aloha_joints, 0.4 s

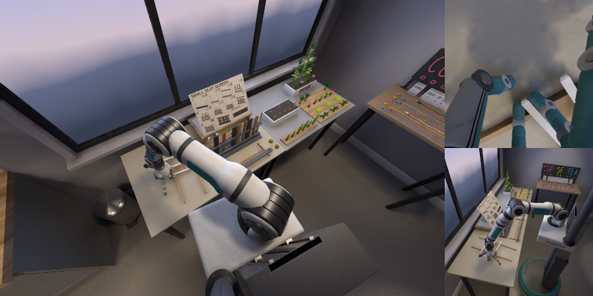R joints -32 73 79 0 28 121, 546 308 23, 0 0 -100, 2 -100 0, 28, tips 0 -21 147, 112 -36 130, 13 18 147, -13 18 147, -112 -36 130. Torso joints 861. Base. Camera 8 161 1015, 50 -23 -83, -41 -91 0
[-0.564, 1.274, 1.378, 0.000, 0.490, 2.116, 0.18, 0.000, -0.021, 0.147, 0.112, -0.036, 0.130, 0.013, 0.018, 0.147, -0.013, 0.018, 0.147, -0.112, -0.036, 0.130, 0.861, 0.000, 0.000, 0.000]

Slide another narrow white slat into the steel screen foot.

[-0.564, 1.274, 1.378, 0.000, 0.489, 2.116, 0.14, 0.000, -0.018, 0.145, 0.109, -0.036, 0.132, 0.012, 0.017, 0.146, -0.011, 0.016, 0.146, -0.110, -0.036, 0.131, 0.861, 0.000, 0.000, 0.000]
